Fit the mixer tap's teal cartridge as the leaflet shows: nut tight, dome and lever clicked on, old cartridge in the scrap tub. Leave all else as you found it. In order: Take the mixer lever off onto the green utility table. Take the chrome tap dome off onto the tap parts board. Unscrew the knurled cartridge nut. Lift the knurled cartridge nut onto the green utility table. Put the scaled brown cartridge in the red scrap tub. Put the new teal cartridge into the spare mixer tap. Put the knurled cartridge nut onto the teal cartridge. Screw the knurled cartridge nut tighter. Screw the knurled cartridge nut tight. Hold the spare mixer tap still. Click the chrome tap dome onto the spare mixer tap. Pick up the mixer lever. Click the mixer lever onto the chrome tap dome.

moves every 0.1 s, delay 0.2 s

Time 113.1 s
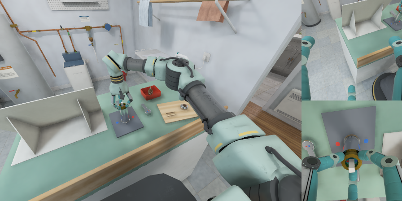C539 R462606373500600500401500515032t500476646i522509646m481514646e526546343 L368556220489551585585460535142t500582647i571459647m429459647e394484221 E475539

R502497499500523500500
R501498499500514500500
Ri475498489m513480489
hold
hold
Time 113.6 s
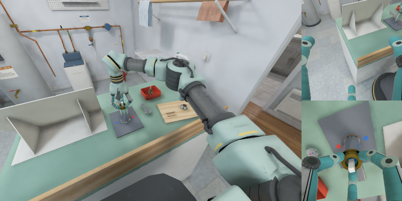C539 R462606373500600500406500535032t500476646i522510645m481513646e527547344 L368556220489551585585460535142t500582647i571459647m429459647e394484221 E475539

R501498499500512500500i475499489m513479489
R501498499500521500500
R501498499500521500500
Ri475500489m512478489
hold
hold
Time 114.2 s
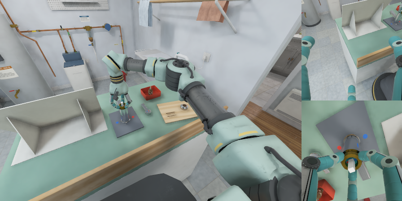C539 R462606373500600500412500548032t500475646i522510645m481513646e527547344 L368556220489551585585460535142t500582647i571459647m429459647e394484221 E475539

hold
Rt501512495i481497492m512485492
Rt500504498i493500498m503494498
Rt500499500i500501500m499500500
R502497499t500498500i501502500m498501500
R502493499t500497500i502503500m497501500
R502487499500500501500t500497500i503503500m496501500
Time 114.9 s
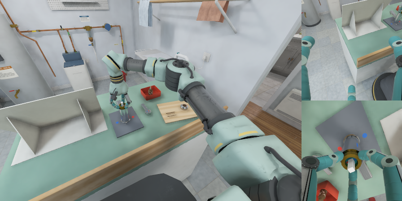C539 R462606373500600500415500552036t500473646i523510646m479515646e527547344 L368556220489551585585460535142t500582647i571459647m429459647e394484221 E475539

R504476500500499501500t500488500i510507500m488505500
R507466501500497500500i510508500m488505500
R517461504500495500500i508507500
R528464506500494500500
R544474511500494500500i502502501
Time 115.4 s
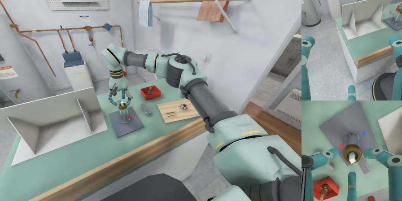C539 R463598374500600500414500551059t500462646i532517646m468519646e527543343 L368556220489551585585460535142t500582647i571459647m429459647e394484221 E475539

R556484515500494500500
R566493518500495500500
R571499519500495500500
R573502519500495500500
R573504519500494500500
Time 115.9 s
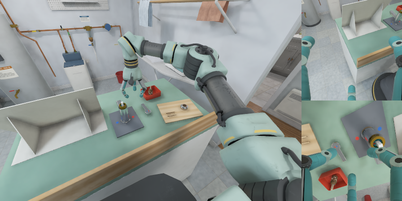C539 R485590380500600500410500543065t500460646i535520647m465521646e547537345 L368556220489551585585460535142t500582647i571459647m429459647e394484221 E475539

R572505519499494500500
R572508519499494500500
R571510519500495500500
R571513519500495500500
R571516518500495499500
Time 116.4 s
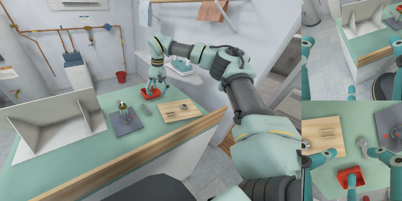C539 R515593389499600500407499535065t500460646i535520647m465521646e569538343 L368556220489551585585460535142t500582647i571459647m429459647e394484221 E475539

R570518518500495499500
R569521518500495499500
R566524518500495500500
R560530516500495500500
R551537513501496500500
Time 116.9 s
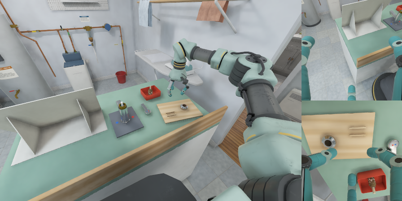C539 R543601396500600499404500529065t500460646i535520647m465521646e584543339 L368556220489551585585460535142t500582647i571459647m429459647e393484221 E475539

R538543509501497500500
R525544506
R513537503
R506527500
R502514499
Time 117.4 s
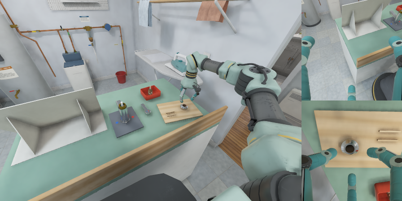C539 R558618401499600500403500525065t500460646i535520647m465521646e589552337 L367556220489551585585460535142t500582647i571459647m429459647e393484221 E475539

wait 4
R500499499
R499499499
hold
R499499499
hold
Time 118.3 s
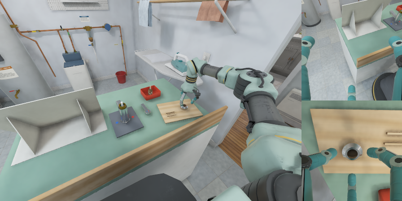C539 R558622401500600500403500525065t500460646i535520647m465521646e589554337 L368556220489551585585460535142t500582647i571459647m429459647e393484221 E475539

hold
R500503499
R500509499
R500519499500499499500
R500525499
R500525498
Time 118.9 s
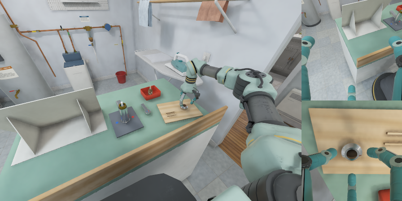C539 R558624401500600500403500525065t500460646i535520647m465521646e588556338 L368556220489551585585460535142t500582647i571459647m429459647e393484221 E475539

R500520498
hold
R500505499
hold
hold
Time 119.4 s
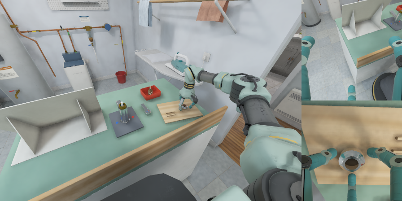C539 R558633401501600500403501524065t500460646i535520647m465521646e588560338 L368556220489551585585460535142t500582647i571459647m429459647e393484221 E475539

hold
Rt500503501i496498500m503498501
Rt500504501i495497500
Rt500504500m504497500
Rt500506500i495497500m504497500
Rt500506500i495497500m505497500
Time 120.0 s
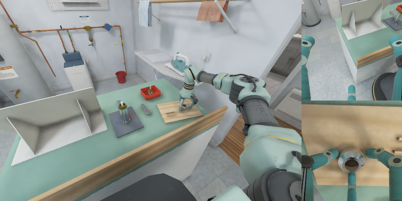C539 R558633401500600500403500524058t500463647i532518647m468519647e587560338 L368556220489551585585460535142t500582647i571459647m429459647e393484221 E475539

Rt500505500i495497500m504497500
Rt500506500i495497500m505497500
Rt500502499i498499499m502499499
Rt500512496i486492494m514492494
Rt500522490i473484485m527484486
R500497499t500528486i466480478m534480479
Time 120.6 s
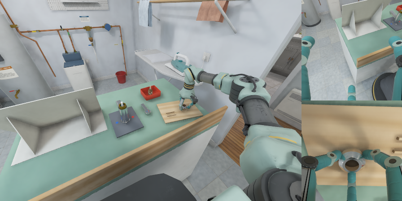C539 R558633401500600500403500524047t500469647i527516647m472516647e587560338 L368556220489551585585460535142t500582647i571459647m429459647e393484221 E475539

R500492498i467481480
R500483498500499500500t500527487m533481480
R500466499500497500500
R499450499500494500500t500526488i467480480
R496437498500491500500
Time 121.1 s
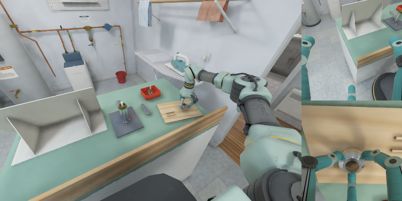C539 R558629401500600500403500523043t500472646i526515646m474516646e588557338 L368556220489551585585460535142t500582647i571459647m429459647e393484221 E475539

R489432495500489500500
R476437491500488500500
R462446487500487500500
R448460483500487500500
R438471481499487500500
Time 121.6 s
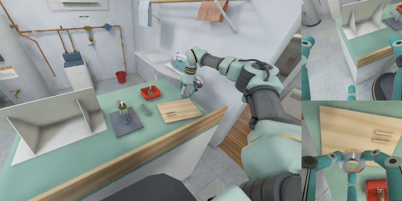C539 R551604399500600500400500508043t500472646i526515646m474516646e587545338 L367556220489551585585460535142t500582647i571459647m429459647e393484221 E475539

R432480479499487500500
R430483478500488500500
R430485477500488500500
R431485478500488500500
R430485478500488500500
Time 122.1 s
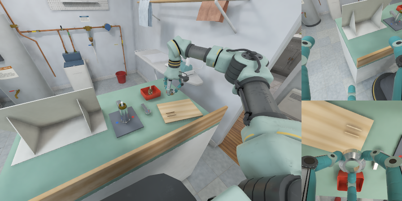C539 R525595391501600500400501490043t500472646i526515646m474516646e575539341 L368556220489551585585460535142t500582647i571459647m429459647e394484221 E475539

R430485478500489501500
R430485478500489501500
R431486479500489501500
R431487479500488501500
R431490478500488500500
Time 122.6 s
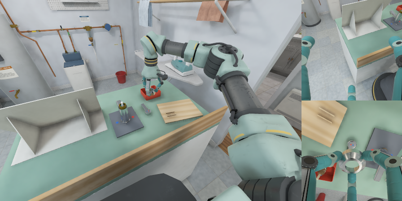C539 R496589383500600500403500474043t500472646i526515646m474516646e555535344 L368556220489551585585460535142t500582647i571459647m429459647e394484221 E475539

R431493478500488500500
R434497479500489500500
R445499483500491501500
R460501487500493501500
R478500492
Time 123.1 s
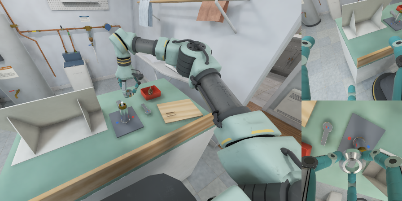C539 R470587375501600500408500460043t500472646i526515646m474516646e535533343 L368556220489551585585460535142t500582647i571459647m429459647e394484221 E475539

hold
hold
hold
hold
hold
